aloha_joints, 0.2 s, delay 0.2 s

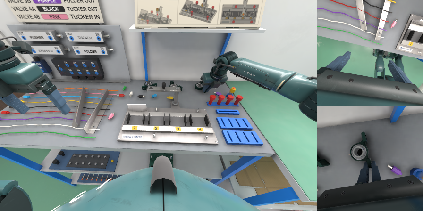R joints 85 37 -88 67 -102 70 -154, 649 -255 24, 34 4 -94, 12 -99 0, 9. L joints 121 79 -93 125 -68 109 -130, 316 325 188, 0 0 -100, 0 -100 0, 110. Torso joints 328. Base. Head 2 44. Camera 111 2 409, 72 2 -70, 3 -100 0
[2.118, 1.371, -1.629, 2.180, -1.191, 1.895, -2.274, 1.00, 1.488, 0.641, -1.535, 1.173, -1.776, 1.215, -2.696, 0.09, 0.328, 0.000, 0.000, 0.000, 0.030, 0.772]

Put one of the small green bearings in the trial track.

[2.118, 1.373, -1.629, 2.181, -1.191, 1.895, -2.273, 1.00, 1.506, 0.644, -1.529, 1.180, -1.770, 1.235, -2.696, 0.00, 0.328, 0.000, 0.000, 0.000, 0.030, 0.772]
